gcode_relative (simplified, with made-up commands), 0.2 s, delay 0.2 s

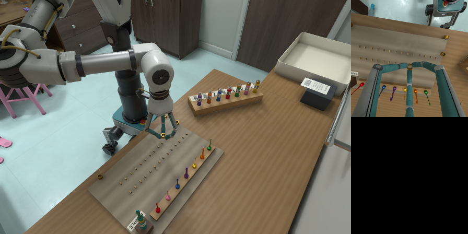R 460 -385 99, 0 0 -100, 55 83 0, 12, tips 0 -12 198, 11 7 199, -11 7 199. Base. Camera 724 -790 724, -31 60 -74, 89 45 -1

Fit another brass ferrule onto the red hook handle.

G91 G1 X17.6 Y43.3 Z7.9 A0.0 B-0.5 C1.7 S0.0
